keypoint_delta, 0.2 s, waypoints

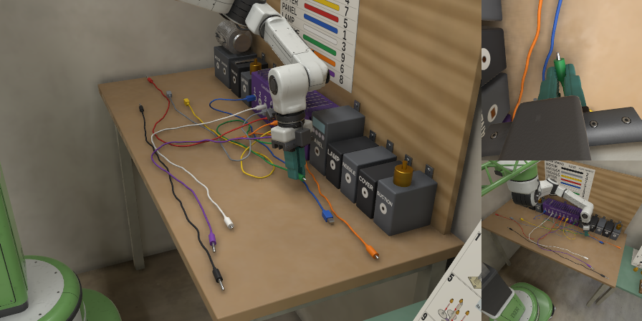R 125 668 1163, 12 98 -15, -77 -1 -64, 12. Base. Camera 1553, -1 48 88, 100 2 0

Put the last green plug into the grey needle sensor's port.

R499498493495501501519501512 B500500500
